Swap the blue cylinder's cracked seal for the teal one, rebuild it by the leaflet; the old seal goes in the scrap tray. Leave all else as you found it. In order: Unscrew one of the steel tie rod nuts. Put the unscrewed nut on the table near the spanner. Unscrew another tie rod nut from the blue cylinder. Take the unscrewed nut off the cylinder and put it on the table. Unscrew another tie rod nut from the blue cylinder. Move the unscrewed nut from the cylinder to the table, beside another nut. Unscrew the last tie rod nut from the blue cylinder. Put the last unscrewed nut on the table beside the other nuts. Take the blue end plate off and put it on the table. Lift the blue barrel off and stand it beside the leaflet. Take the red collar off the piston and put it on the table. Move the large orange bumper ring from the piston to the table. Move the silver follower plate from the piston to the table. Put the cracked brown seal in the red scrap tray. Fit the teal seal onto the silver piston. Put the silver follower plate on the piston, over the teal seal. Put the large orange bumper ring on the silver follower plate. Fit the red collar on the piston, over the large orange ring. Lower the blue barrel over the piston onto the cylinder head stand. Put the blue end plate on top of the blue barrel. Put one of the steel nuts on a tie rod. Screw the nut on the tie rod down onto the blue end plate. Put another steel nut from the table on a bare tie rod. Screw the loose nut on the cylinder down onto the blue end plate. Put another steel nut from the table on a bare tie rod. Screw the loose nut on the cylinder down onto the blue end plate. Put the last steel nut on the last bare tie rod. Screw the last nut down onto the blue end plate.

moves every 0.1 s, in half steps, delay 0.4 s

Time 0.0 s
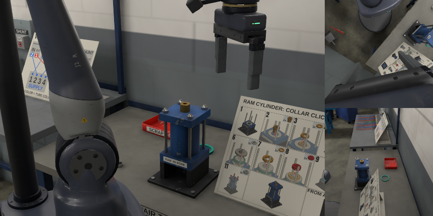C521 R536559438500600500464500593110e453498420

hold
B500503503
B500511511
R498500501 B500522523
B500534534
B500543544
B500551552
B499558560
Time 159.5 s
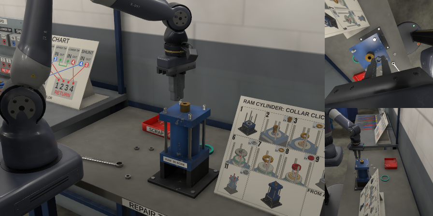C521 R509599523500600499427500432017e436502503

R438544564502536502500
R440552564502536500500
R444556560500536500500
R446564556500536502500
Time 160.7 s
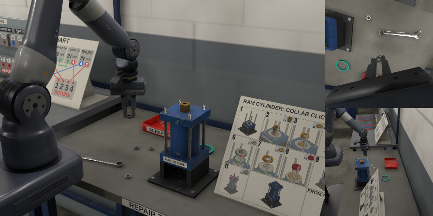C521 R472631564500600500400500508017e435507525

R494572504502526500500
R498554500500516500500
R500538500500508500500
R500526498
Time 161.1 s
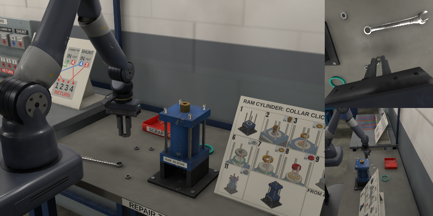C521 R467652569500600500406500534017e443517540

R500518498
hold
hold
hold
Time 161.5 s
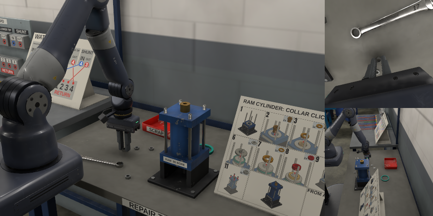C521 R466665570500600500411500546017e449526548

hold
hold
R500502498500500500512
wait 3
R500486500
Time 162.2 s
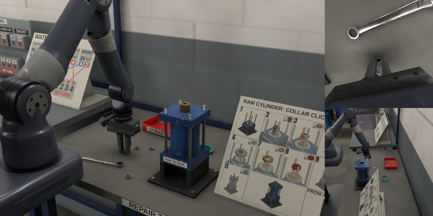C521 R466667570500600500411500547017e450528550

R500466500
R500444498500502500517
R502426496
R505408492500502500500
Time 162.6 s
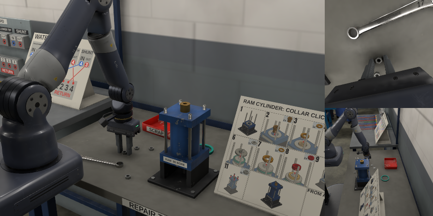C521 R466668570500600500412500547029e450528550

R511400487500502500500
R519396483500504500500
R525400478
R532404472500502500500
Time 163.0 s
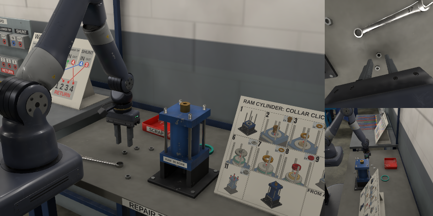C521 R467656570500600500412500547042e445520543

R540408465500502500500
R549412459500504500500
R555422452498504500500
R565430446498504500500
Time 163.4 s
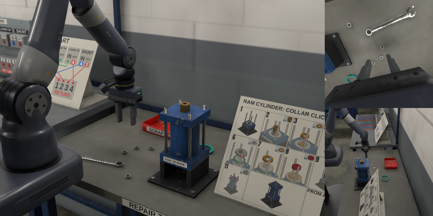C521 R470634566500600500413500549046e436508528

R568438441
R572448439500502500500
R576456437500504500500
R578466433
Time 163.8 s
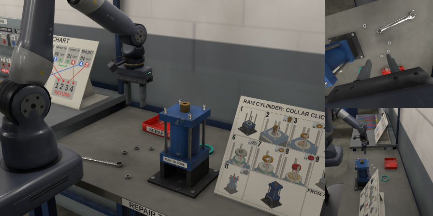C521 R480615557500600500414500551046e430502515

R578476433498502498500
R574484439498504498500
R565492446
R551502457
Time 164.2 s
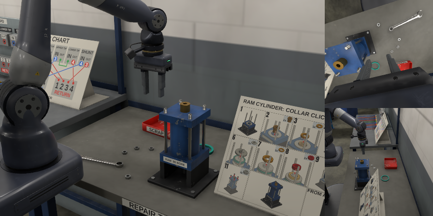C521 R496603544500600501415499553046e432501508

R534512470500502500500
R519522483
R507532491
R500538498
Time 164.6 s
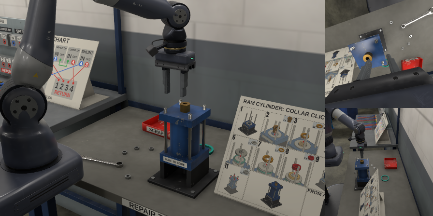C521 R511599530500600500417500555046e439503506

R500534500
R498522500
R498510500
hold
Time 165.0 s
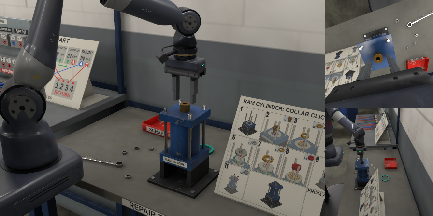C521 R517603526499600500417499556046e444505506

hold
R500498498500500500470
hold
hold
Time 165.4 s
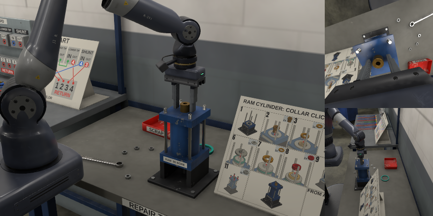C521 R517609526500600500417500556046e447506506

hold
hold
hold
hold
